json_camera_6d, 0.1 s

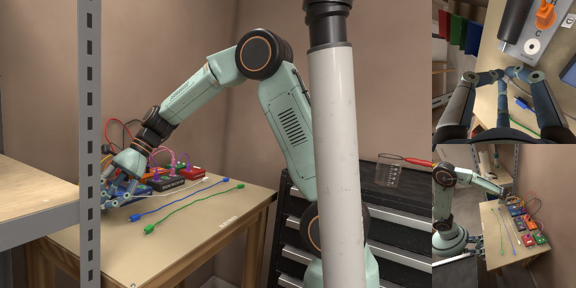R -284 147 738, -49 83 -27, 52 53 67, 7, tips 0 -8 143, 12 4 145, -13 4 145. Base. Camera 356, 8 -98 -19
{"arm": {"position": [-0.284, 0.147, 0.738], "rotation": [-0.697, -0.191, 0.692, 0.522, 0.527, 0.671], "gripper": 0.007, "thumb": [0.000, -0.008, 0.143], "index": [0.012, 0.004, 0.145], "middle": [-0.013, 0.004, 0.145]}, "base": [0.000, 0.000, 0.000]}

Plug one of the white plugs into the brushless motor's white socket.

{"arm": {"position": [-0.284, 0.139, 0.738], "rotation": [-0.813, -0.179, 0.554, 0.475, 0.345, 0.809], "gripper": 0.000, "thumb": [0.000, -0.004, 0.140], "index": [-0.005, -0.001, 0.135], "middle": [0.006, 0.000, 0.134]}, "base": [0.000, 0.000, 0.000]}
